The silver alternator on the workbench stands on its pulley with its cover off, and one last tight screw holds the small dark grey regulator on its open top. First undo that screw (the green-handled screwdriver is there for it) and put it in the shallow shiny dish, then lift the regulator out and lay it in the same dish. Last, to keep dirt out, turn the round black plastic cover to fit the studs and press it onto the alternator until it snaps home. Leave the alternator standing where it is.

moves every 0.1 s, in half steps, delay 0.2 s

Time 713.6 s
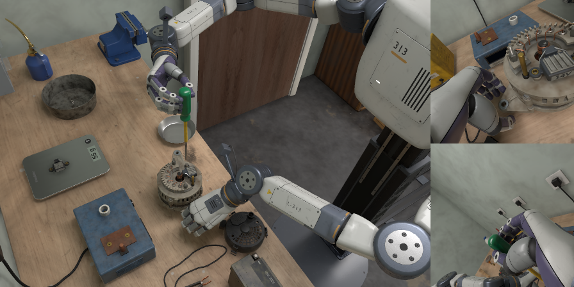C550 R491635396562503422422493438019t516533623i521568625m504566624r487565623l472564609e530630513 L501716369485596524585500552044t515483624i521424625m504424625r488424622l472421609e594654320

R506502502501542498500
R506500500500540500500
R508500500500536500500
R508502500502536501500
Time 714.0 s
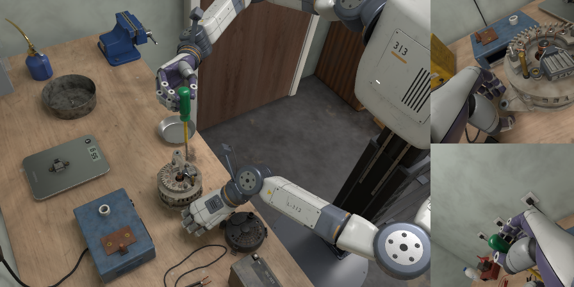C550 R491635396534503406406493466019t516533623i521568625m504566624r487565623l472564609e537632520 L501716369486596524585500552044t515483624i521424625m504424625r488424622l472421609e594654320

R506502502500536500500
R505500504500538500500
R506500502500552500500e556638449
R508498500500564500500e562658411
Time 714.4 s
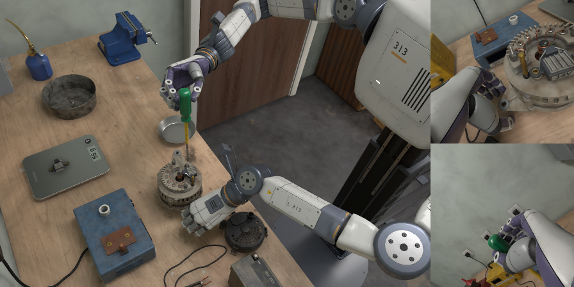C550 R491635396510504401401493490019t516533623i521568625m504566624r487565623l472564609e545650519 L501716369486596524585500552044t515483624i521424625m504424625r488424622l472421609e594654320

R511498499498574501500e564664373
R512496495498574501500e559642346
R510496493498574501500e554616328
R509494490498574501500e550588319
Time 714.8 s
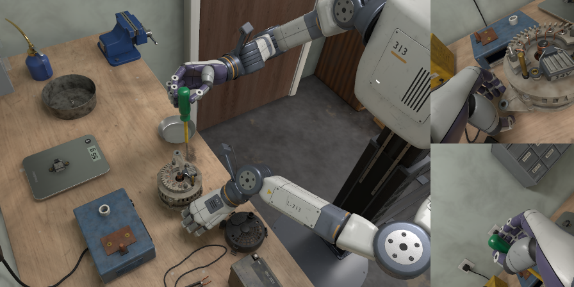C550 R491636396464504407407493535019t516533623i521568625m504566624r487565623l472564609e557679498 L501716369486596524585500552044t515483624i521424625m504424625r488424622l472421609e594654320

R510496488498574501500e545560322
R510496486498574499500e520528339
R511496484499572502500e478496371
R509494484499572502500e460480383
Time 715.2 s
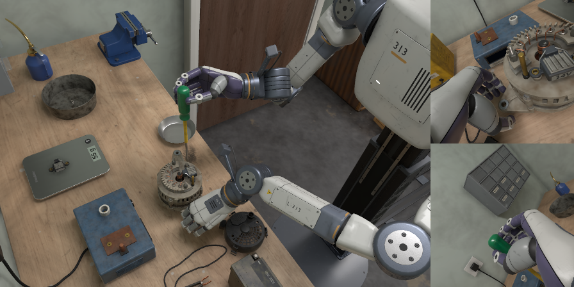C550 R491636397427504431431494572019t516533623i521568625m504566624r487565623l472564609e565691472 L501716369486596524585500552044t515483624i521424625m504424625r488424622l472421609e594654320

R504494485499574504500e472476378
R505492483499572504500e486470378
R505496481499562502500e490468395
R507498483499552502500e478466421
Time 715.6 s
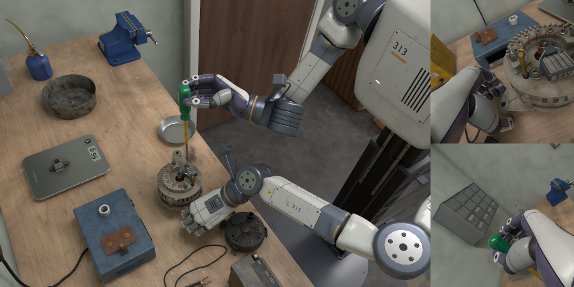C550 R491636397403504475474494596019t516533623i521568625m504566624r487565623l472564609e561690448 L501716369486596524585500552044t515483624i521424625m504424625r488424622l472421609e594654320

R503502488499540502500t500524491i499485496r501496499e477472450
R502504494501528502500e475476470
R499506496
R501506498500504500500
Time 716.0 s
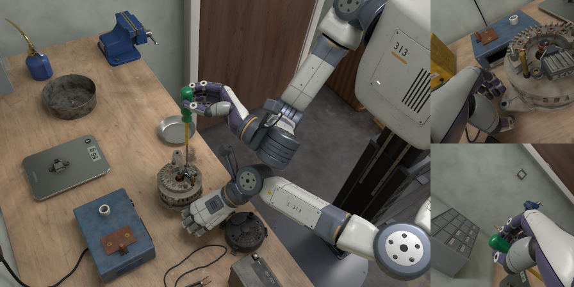C550 R492636395401503510510494599019t516533623i520567626m504566624r487565623l472564609e557683430 L501716369486596524585500552044t515483624i521424625m504424625r488424622l472421609e594654320

hold
hold
hold
hold
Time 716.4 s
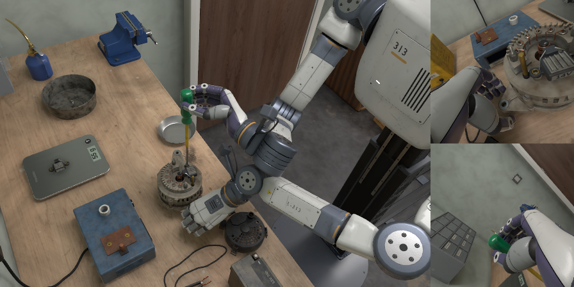C550 R492637395401503512512494599019t516533623i520567626m504566624r488565623l472564609e556683430 L501716369485596524585500552044t515483624i521424625m504424625r488424622l472421609e594654320

R499500504
R498500508
R499500510
R500500508
hold
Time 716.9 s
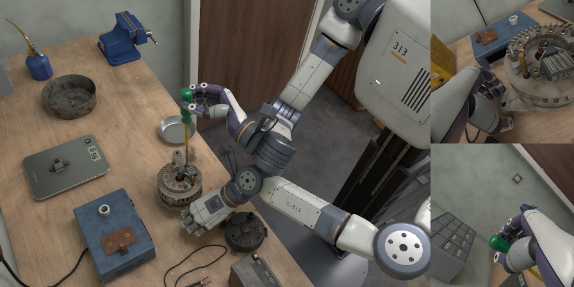C550 R492637396401503512511494599019t516533623i520567626m504566624r488565623l472564609e556683431 L501716369485596524585500552044t515483624i521424625m504424625r488424622l472421609e594654320

hold
hold
R500502500
R498502501e509502496
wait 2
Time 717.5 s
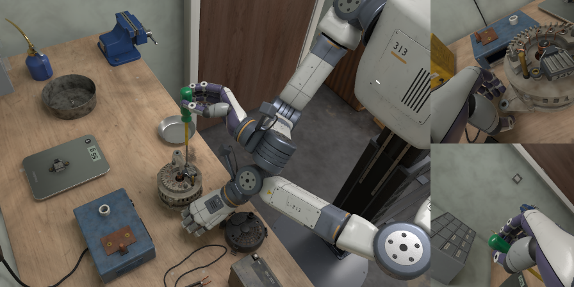C550 R492638397401503512511494599019t516533623i520567626m504566624r488565623l472564609e556683431 L501716369486596524585500552044t515483624i521424625m504424625r488424622l472421609e594654320

R500502500
Rt499525489m501491496r500497499
R500504500
hold
hold
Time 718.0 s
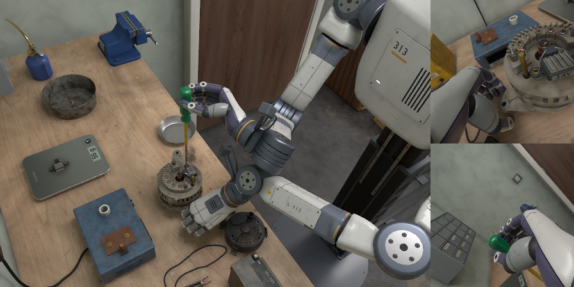C550 R492638397401503512512494599019t516533623i520567626m504566624r487565623l472564609e558683431 L501716369485596524585500552044t515483624i521424625m504424625r488424622l472421609e594654320

hold
R500500500
R500498500
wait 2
R501498498
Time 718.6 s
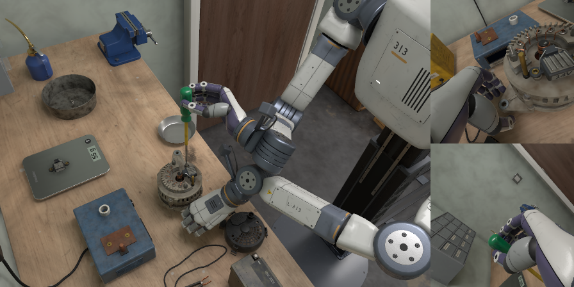C550 R492638397401503512512494599019t516533623i520568626m504566624r487565623l472564609e558684431 L501716369486596524585500552044t515483624i521424625m504424625r488424622l472421609e594654320

hold
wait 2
R499500498
R499500496e487494503
hold
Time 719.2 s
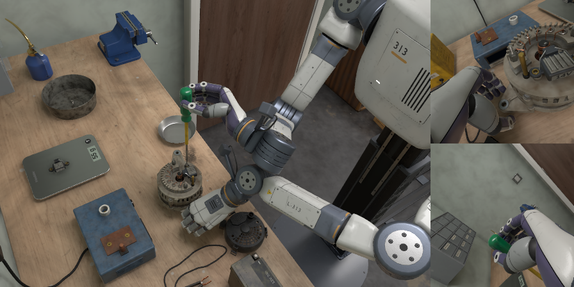C550 R492638397401503512512494599019t516533623i520568626m504566624r487565623l472564609e558683431 L501716369486596524585500552044t515483624i521424625m504424625r488424622l472421609e594654320

hold
hold
R500502500
hold
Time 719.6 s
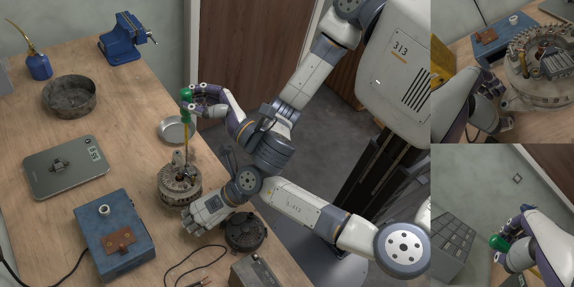C550 R492638396401503512511494599019t516533623i520568626m504566624r487565623l472564609e556683431 L501716369486596524585500552044t515483624i521424625m504424625r488424622l472421609e594654320

R498504499
hold
hold
hold
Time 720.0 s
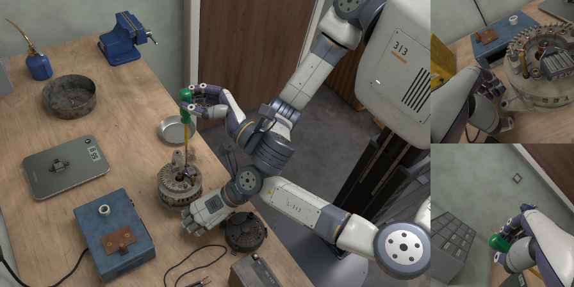C550 R492638396401503512511494599019t516533623i520568626m504566624r487565623l472564609e556683431 L501716369486596524585500552044t515483624i521424625m504424625r488424622l472421609e594654320

R500502500500490500500e512510508
R499502502500478500500e518520524
R499502504500464500500
R496502507500454500500
R496502507500448500500
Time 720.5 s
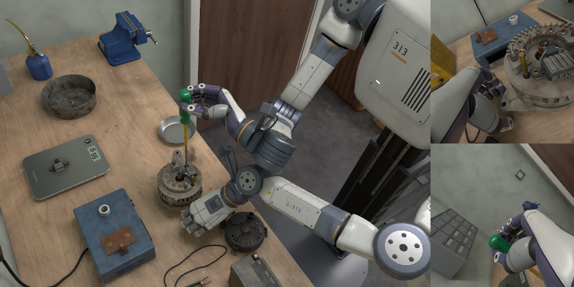C550 R491638396400503502502494600019t516533623i520568626m504566624r487565623l472564609e559686436 L501716369485596524585500552044t515483624i521424625m504424625r488424622l472421609e594654320

R496502507500448500500
R496502505500448500500e497512595
R495502505500446500500e503510594
R495502505500446500500
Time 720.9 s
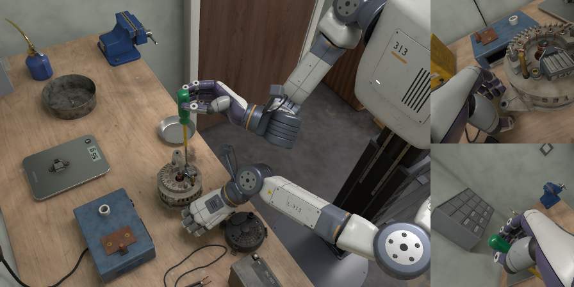C550 R491638396405503468468494595019t516533623i520568626m504566624r487565623l472564609e560690452 L501716369485596524585500552044t515483624i521424625m504424625r488424622l472421609e594654320

R495502505500448500500
R493502504500448500500
R493502504500446500500e479468619
R493502504500446500500
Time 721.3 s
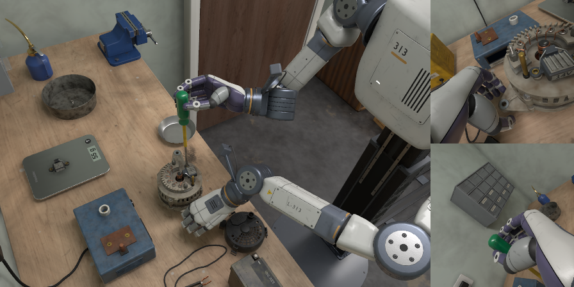C550 R490638395420503440440494580019t516533623i520568626m504566624r487565623l472564609e560690466 L501716369485596524585500552044t515483624i521424625m504424625r488424622l472421609e594654320

R493502504502446501500e472440625
R493502502500448500500
R491502502500448500500e471418610
R489502501501448498500e470410602
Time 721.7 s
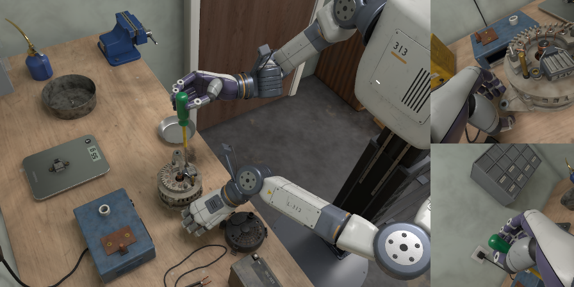C550 R490638395451503413413493549019t516533623i520568626m504566624r487565623l472564609e555679495 L501716369485596524585500552044t515483624i521424625m504424625r488424622l472421609e594654320

R489502501502448499500e467402590
R490502499500448500500e465400573
R490502499500448500500e463398558
R490502499500448500500
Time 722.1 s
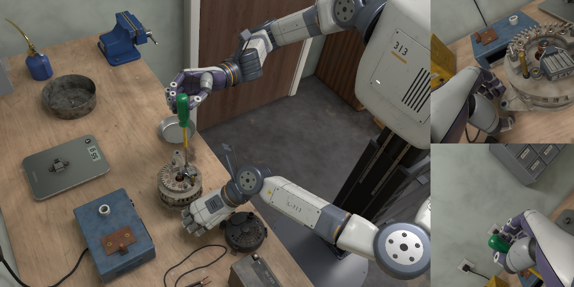C550 R491638394485503401401494515019t516533623i520568626m504566624r487565623l472564609e548661513 L501716369485596524585500552044t515483624i521424625m504424625r488424622l472421609e594654320

R490502499500446500500
R490502499500448500500
R487500501502452501500
R487500501502452501500
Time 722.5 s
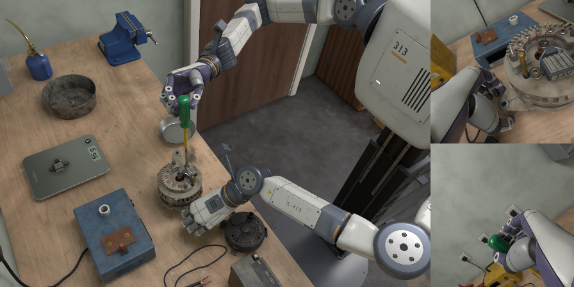C550 R491638393521502402403494479019t516533623i520568626m504566624r487565623l472564609e540642519 L501716369485596524585500552044t515483624i521424625m504424625r488424622l472421609e594654320

R490500499500450500500
R493502496500448500500
R495502495502448501500t501524490i500484495m501491497r500497499
R496502493502448501500
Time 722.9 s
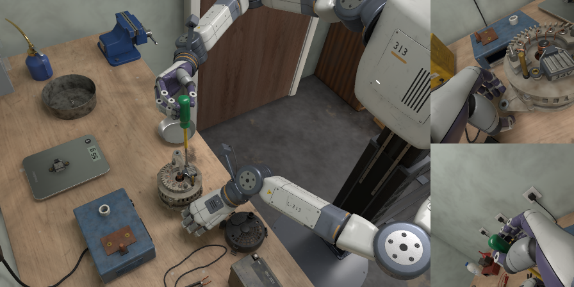C550 R491638394553502415415494447019t516533623i520568626m504566624r487565623l472564609e531632513 L501716369485596524585500552044t515483624i521424625m504424625r488424622l472421609e594654320

R496502493502448501500
R498500491500446500500
R498500493500446500500
R500500492500446500500
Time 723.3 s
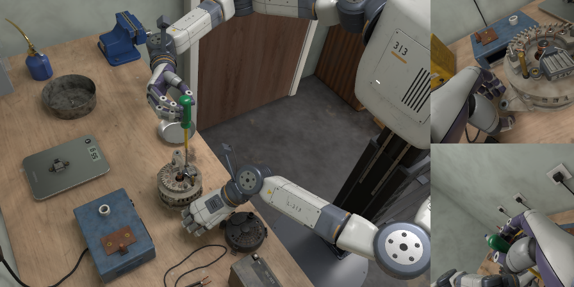C550 R491639393576503435436494424019t516533623i521567626m505566624r487565623l472564609e524634503 L501716369485596524585500552044t515483624i521424625m504424625r488424622l472421609e594654320

R500500492499448502500
R502500492499446502500
R502502492500448500500
R502500492500454500500
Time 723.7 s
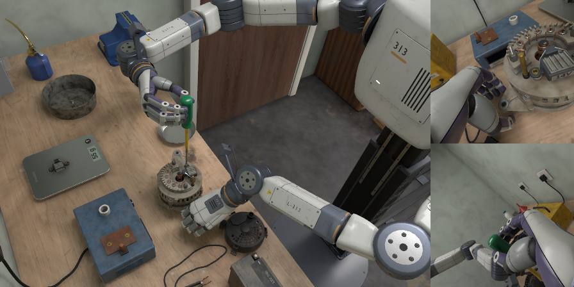C550 R491639393594503467467494406019t517533623i521567626m505566624r487565623l472564609e516635484 L501716369485596524585500552044t515483624i521424625m504424625r488424622l472421609e594654320

R502500494500464500500
R501494498498478499500
R502484501
R501478504498506499500
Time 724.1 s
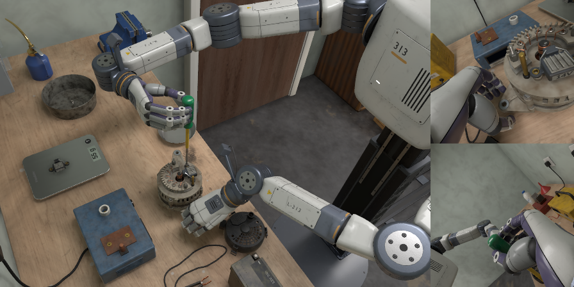C550 R492638393600503499499495400019t516533623i521567626m505566625r487565623l472564609e512633459 L501716369486596524585500552044t515483624i521424625m504424625r488424622l472421609e594654320

R497480510499518502500
R497488510499530502500
R498494508500540500500
R498500508500554500500e526502630
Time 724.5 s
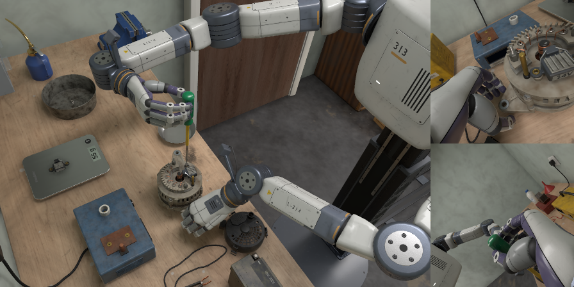C550 R492635394600503493494494400019t516533623i521567626m505566625r487565623l472564609e512632468 L501716369486596524585500552044t515483624i521424625m504424625r488424622l472421609e594654320

R499500510500568500500e541494651
R503500513500574500500
R505498512500574500500
R506498510500576500500
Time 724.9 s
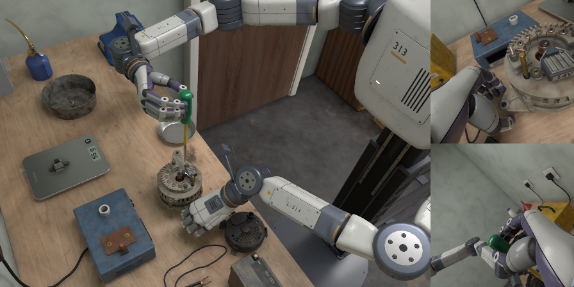C550 R491635394593504463463494407019t516533623i521567626m505566625r487565623l472564609e516632488 L501716369486596524585500552044t515483624i521424625m504424625r488424622l472421609e594654320

R504498507498574499500
R505500505500564500500
R505502505500552500500
R505500504500544500500
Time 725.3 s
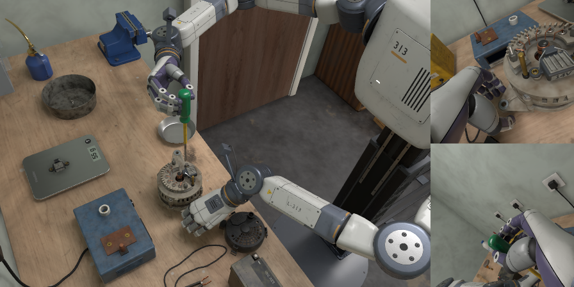C550 R490634394563503422423493437019t516533623i521567626m505566625r487565623l472564609e528630511 L501716369485596524585500552044t515483624i521424625m504424625r488424622l472421609e594654320

R506502502500538500500
R506502502500536500500
R506502502500534500500
R506500502500534500500
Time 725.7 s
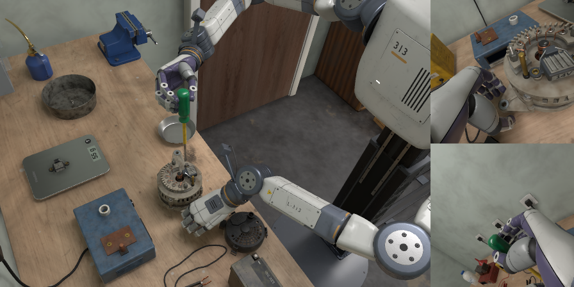C550 R490635394535503406407493465019t516533623i521567626m505566625r487565623l472564609e536631519 L501716369486596524585500552044t515483624i521424625m504424625r488424622l472421609e594654320

R503500503500538500500
R506500502500550500500
R508500502499562502500e559654421
R510498501498570501500e563660387
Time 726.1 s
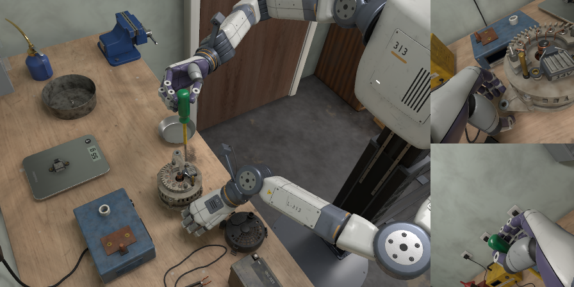C550 R490635394507504400401493492019t516533623i521567626m505566625r487565623l472564609e546655516 L501716369486596524585500552044t515483624i521424625m504424625r488424622l472421609e594654320

R508496500498574501500e558644358
R509496496498574501500e554620336
R510496494498574501500e551594325
R511496491498574501500e549568325
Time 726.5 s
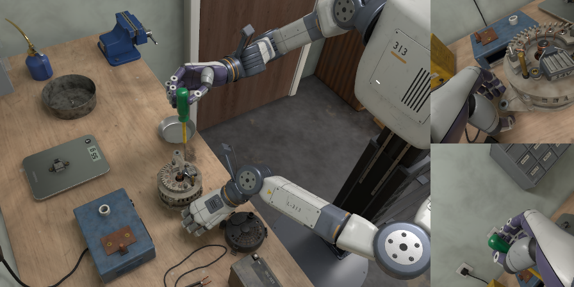C550 R490635396461504408408493539019t516533623i521567626m505566625r487565623l472564609e558683491 L501716369485596524585500552044t515483624i521424625m504424625r488424622l472421609e594654320

R511496489498574501500e526536339
R512496487499574502500e487504366
R512496487499574504500e464486384
R508494488499572504500e472478382
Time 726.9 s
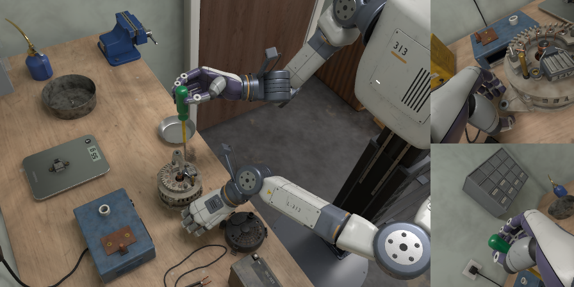C550 R490636397421504439439493579019t516533623i521567626m505566625r487565623l472564609e563691461 L501716369485596524585500552044t515483624i521424625m504424625r488424622l472421609e594654320

R506494485499572504500e486476378
R509494484499564504500e493472392
R509498484499554504500
R506502487499542504500
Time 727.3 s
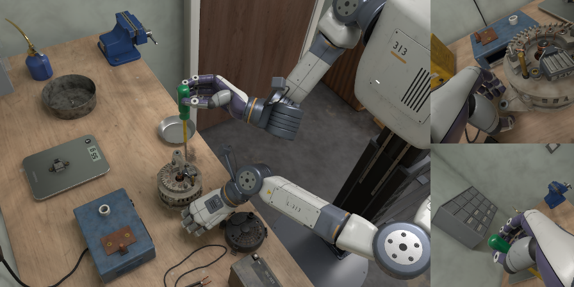C550 R491636397402503478478493597019t516533623i521567626m505566625r487565623l472564609e560689444 L501716369486596524585500552044t515483624i521424625m504424625r488424622l472421609e594654320

R504504493501530502500e484478462
R501504496502516501500e481486484
R501504498500506500500
R501504498t499525489i500485495m499492497
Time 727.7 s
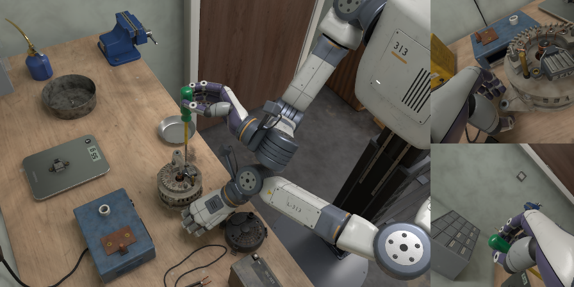C550 R492637396401501511510493599019t516533623i521567626m505566625r487565623l472564609e557683431 L501716369485596524585500552044t515483624i521424625m504424625r488424622l472421609e594654320

hold
hold
hold
hold
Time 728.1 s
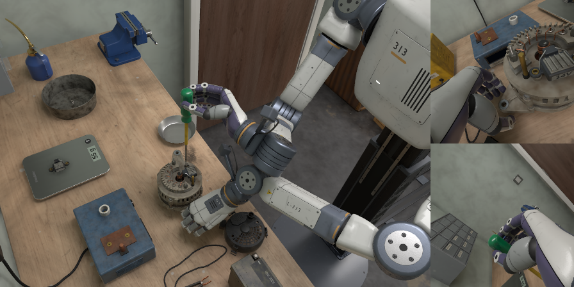C550 R492637396401501512512493599019t515533623i521567625m503566625r487566623l472564609e557683430 L501716369485596524585500552044t515483624i521424625m504424625r488424622l472421609e594654320

R503500497
R504500495
R504500495e494496500
R501500496e486494504
Re488494505
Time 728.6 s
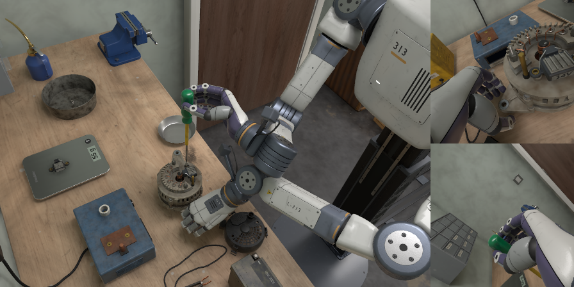C550 R493637395401501512512493599019t515533623i521567625m503566625r487566623l472564609e557683430 L501716369485596524585500552044t515483624i521424625m504424625r488424622l472421609e594654320

hold
hold
hold
hold
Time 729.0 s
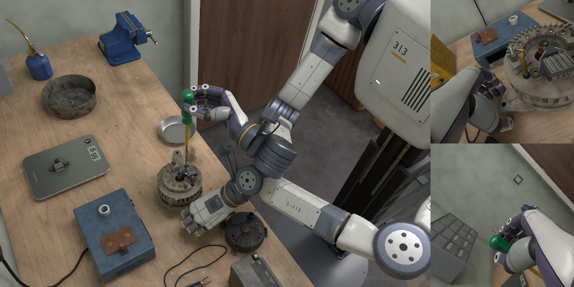C550 R493637395401501512512493599019t515533623i521567625m503566625r487566623l472564609e555682431 L501716369486596524585500552044t515483624i521424625m504424625r488424622l472421609e594654320

R500500500
hold
R500502500
Rt501525489m501492497
R498502499
R498504499
hold
R500504500
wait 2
R500500500
R501496498
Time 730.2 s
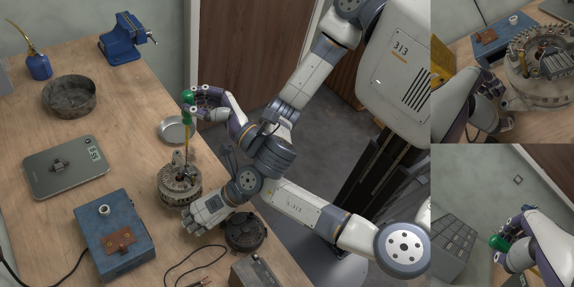C550 R493638395401501512512493599019t516533623i521567625m504567625r487566623l472564609e555682431 L501716369485596524585500552044t515483624i521424625m504424625r488424622l472421609e594654320

hold
hold
hold
hold
hold
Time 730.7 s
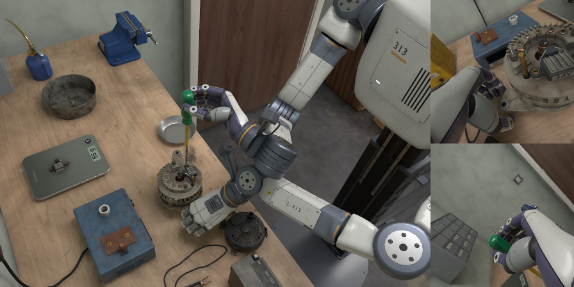C550 R493637394401501512512493599019t516533623i521567625m504567625r487566623l472564609e555682430 L501716369486596524585500552044t515483624i521424625m504424625r488424622l472421609e594654320

hold
R502500501
hold
Rt502525489r500497500
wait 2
R500502500
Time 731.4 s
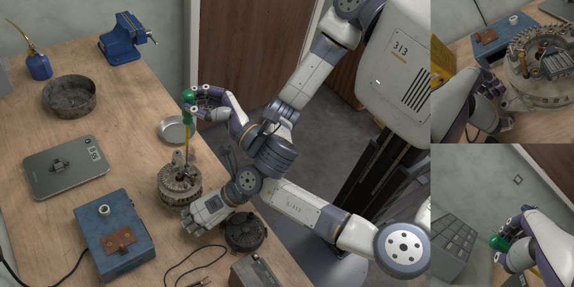C550 R493637394401501512512493599019t516533623i521567625m504567625r487566623l472564609e556682430 L501716369485596524585500552044t515483624i521424625m504424625r488424622l472421609e594654320

hold
R500502500
R500502500
hold
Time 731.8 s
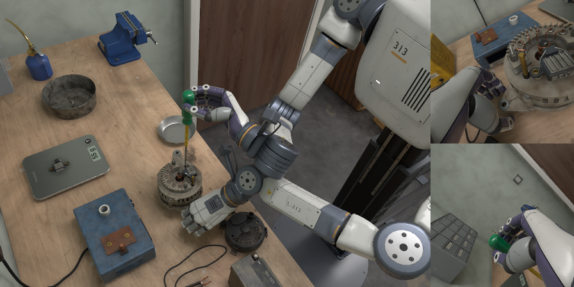C550 R493638394401501512512493599019t516533623i521568625m504567625r487566623l472564609e556682431 L501716369486596524585500552044t515483624i521424625m504424625r488424622l472421609e594654320

R500502500
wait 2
R500498500
R501496502
R503494503
R505496504
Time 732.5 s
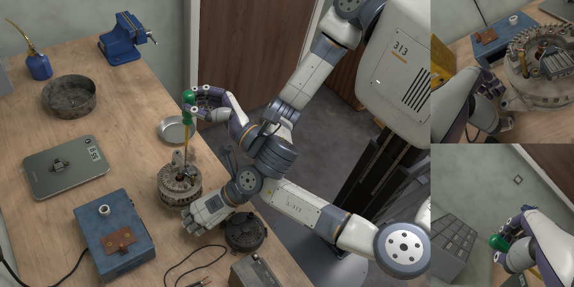C550 R493638394401501512512493599019t516533623i521568625m504567625r487566623l472564609e556682431 L501716369485596524585500552044t515483624i521424625m504424625r488424622l472421609e594654320

hold
R502500501
hold
hold
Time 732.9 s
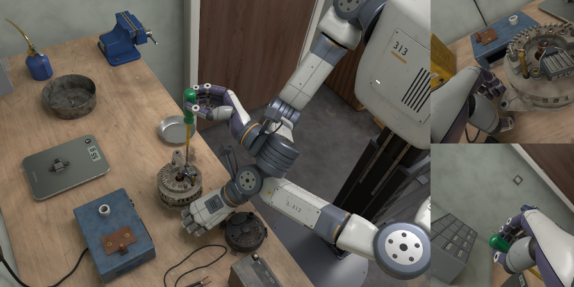C550 R494637395401501512512493599019t516533623i521568625m504567625r487566623l472564609e556682431 L501716369485596524585500552044t515483624i521424625m504424625r488424622l472421609e594654320

R500500500
R502502501
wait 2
R499500502
R499502502
hold
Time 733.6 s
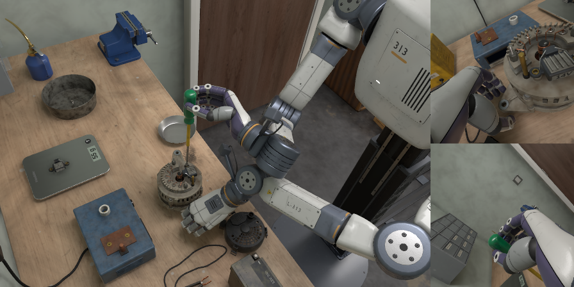C550 R494638395401501512512493599019t516533623i521568625m504567625r487566623l472564609e556683431 L501716369485596524585500552044t515483624i521424625m504424625r488424622l472421609e594654320

R500504500
hold
hold
hold
